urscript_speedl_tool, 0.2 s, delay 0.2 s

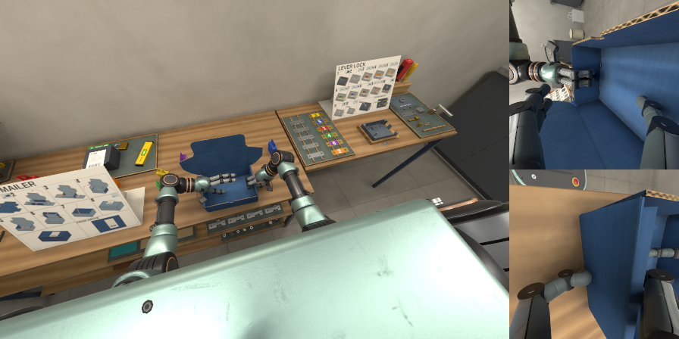R -8 754 355, -50 86 -10, -84 -51 -19, 9, tips 0 -12 124, 12 14 128, -12 15 128. L -122 692 334, 88 43 21, -43 90 -7, 124, tips 0 71 145, 12 -71 147, -12 -71 147. Base. Camera 771, 0 86 52, 100 0 0

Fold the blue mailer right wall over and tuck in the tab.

speedl(in_tool([-0.004, -0.005, -0.009, -0.01, -0.01, -0.01]), a=5) # right
rq_move(255) # right
set_thumb([0.000, -0.017, 0.009]) # right
set_index([0.000, 0.015, 0.006]) # right
set_middle([0.000, 0.018, 0.010]) # right
speedl(in_tool([0.000, 0.000, 0.000, 0.00, 0.00, 0.00]), a=5) # left
rq_move(0) # left
set_thumb([0.000, 0.000, 0.000]) # left
set_index([0.000, 0.000, 0.000]) # left
set_middle([0.000, 0.000, 0.000]) # left
set_base([0.000, 0.000, 0.00])
